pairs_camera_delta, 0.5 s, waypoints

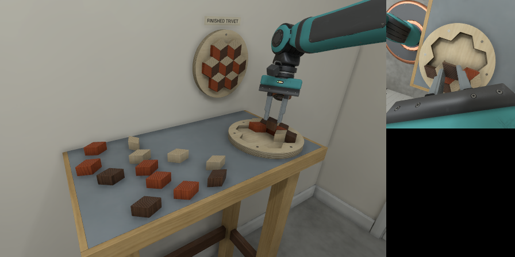R 246 -34 691, -14 97 22, -88 -22 41, 29. Camera 342, 2 -90 -44

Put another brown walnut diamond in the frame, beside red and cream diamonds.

position x=+1 y=+19 z=+10 rotation rx=-0.2 ry=+0.2 rz=+0.1 grip=-6
